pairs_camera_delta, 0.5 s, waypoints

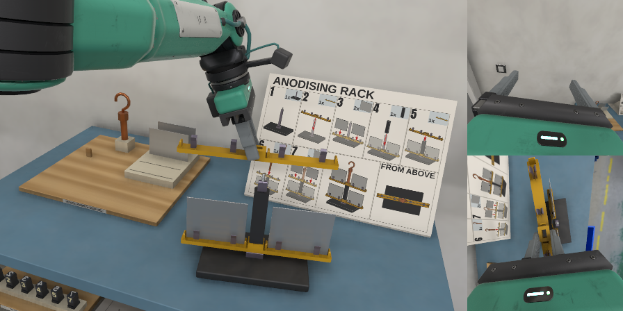R 33 -11 698, 30 86 41, -11 45 -88, 22. L -1176 -636 597, 41 -33 85, 91 26 -34, 110. Base. Camera 529, 7 -89 -46

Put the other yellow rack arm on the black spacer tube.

R: position x=+8 y=+15 z=-20 grip=-22 | L: position x=+0 y=+0 z=+0 rotation rx=+0.0 ry=+0.0 rz=-0.1
